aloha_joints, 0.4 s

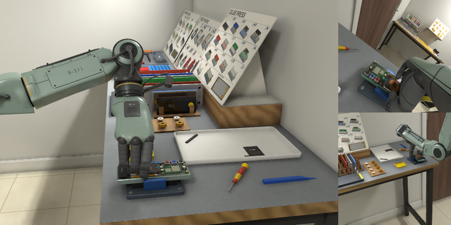R joints 7 11 93 -38 -111 94, 500 -180 35, -1 0 -100, -39 -92 0, 24, tips 22 26 128, 22 86 130, 8 52 89, -14 48 80. Torso joints 746. Base. Camera 201 -787 425, 49 80 -35, 85 -52 0
[0.129, 0.193, 1.620, -0.670, -1.931, 1.633, 0.21, 0.022, 0.026, 0.128, 0.022, 0.086, 0.130, 0.008, 0.052, 0.089, -0.014, 0.048, 0.080, 0.746, 0.000, 0.000, 0.000]

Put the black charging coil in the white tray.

[0.130, 0.193, 1.620, -0.669, -1.931, 1.633, 0.16, 0.022, 0.030, 0.128, 0.023, 0.080, 0.130, 0.008, 0.052, 0.088, -0.014, 0.048, 0.077, 0.746, 0.000, 0.000, 0.000]
